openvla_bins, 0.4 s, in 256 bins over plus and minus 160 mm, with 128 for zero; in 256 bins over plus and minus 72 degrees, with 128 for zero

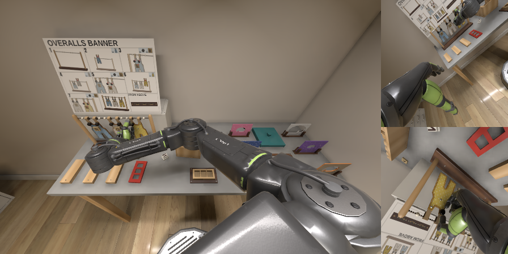R -269 -13 577, -2 -85 52, -12 52 85, 11, tips 18 28 107, 17 66 108, 6 43 73, -10 41 63, -22 39 57. L -569 269 186, 0 71 70, -11 70 -71, 96, tips 15 12 123, 21 -106 124, 4 -106 125, -13 -107 122, -28 -104 102. Base. Head -30 44. Camera 563, 0 -72 -69

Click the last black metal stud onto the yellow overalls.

129 137 118 117 128 128 30 128 128 128 128 128 128 128 128 128 128 128 130 129 128 129 128 128 128 128 128 128 255 128 128 128 128 128 128 128 128 128 128 128 128 128 128 128 128 128 128 128 128
